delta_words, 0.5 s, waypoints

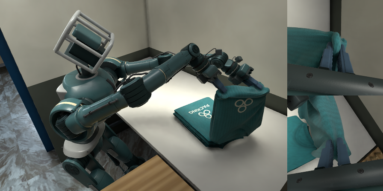R 289 469 744, 63 75 -22, 17 -40 -90, 10. L 468 510 806, 76 55 -36, 22 -73 -65, 11. Base. Camera 1640, -5 53 84, 100 9 0

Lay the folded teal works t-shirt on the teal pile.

R right 35 down 8 near 9 tipnear 2 ccw 4 tipright 2 close 4 L right 30 down 6 away 3 tipnear 6 ccw 6 tipright 3 close 4 B500500500
